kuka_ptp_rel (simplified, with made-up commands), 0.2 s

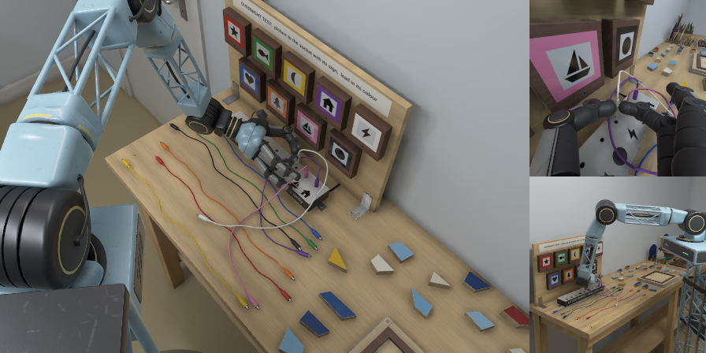R joints 10 80 -12 90 -75 61 -103, 554 -461 97, -34 -88 -32, -93 36 0, 3, tips 0 -15 159, 30 90 178, 0 12 162, -30 90 178. Torso joints 821. Base. Camera -302 -284 1156, 60 -6 -80, -10 -99 0

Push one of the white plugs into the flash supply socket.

GRIP(0.0)
SET_index({index_x 0.0, index_y 1.7, index_z -0.7})
SET_ring({ring_x 0.0, ring_y 2.1, ring_z -0.6})
